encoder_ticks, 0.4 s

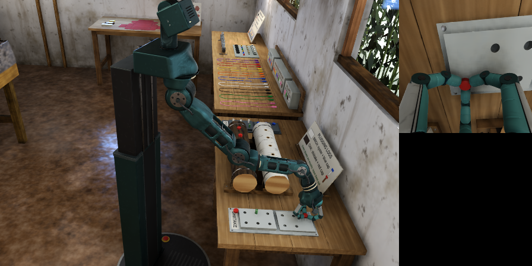R joints -13 40 47 -22 -53 -144, 643 93 11, -1 0 -100, -96 26 1, 17, tips 0 -17 135, 14 8 135, -15 8 135. Torso joints 692. Base. Camera 533 -1090 1063, -27 81 -51, 94 35 5
1904,2509,2580,1797,1444,408,17,0,-17,135,14,8,135,-15,8,135,692,0,0,2048

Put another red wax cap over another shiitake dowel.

1901,2489,2697,1812,1358,372,2,0,-12,132,6,3,130,-6,4,129,692,0,0,2048
